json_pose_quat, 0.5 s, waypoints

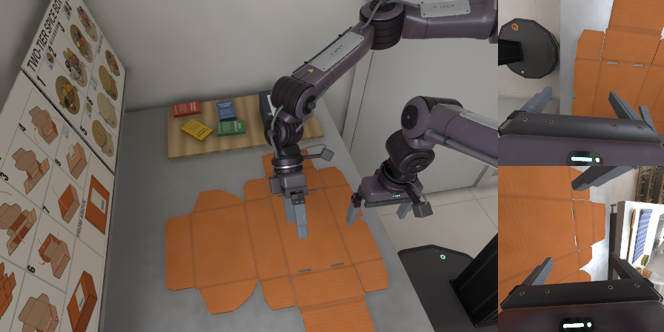R 610 -37 963, 0 66 -75, 0 75 66, 110. L 430 -24 961, 7 0 -100, 100 0 7, 110. Base. Camera 748 373 1653, -7 -65 -75, -99 16 -5
{"right": {"position": [0.610, -0.037, 0.963], "rotation": [0.000, -0.002, 0.937, 0.350], "gripper": 0.110}, "left": {"position": [0.430, -0.024, 0.961], "rotation": [0.026, 0.706, 0.707, 0.027], "gripper": 0.110}, "base": [0.000, 0.000, 0.000]}

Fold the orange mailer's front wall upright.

{"right": {"position": [0.610, -0.038, 0.950]}, "left": {"position": [0.430, -0.023, 0.949]}}
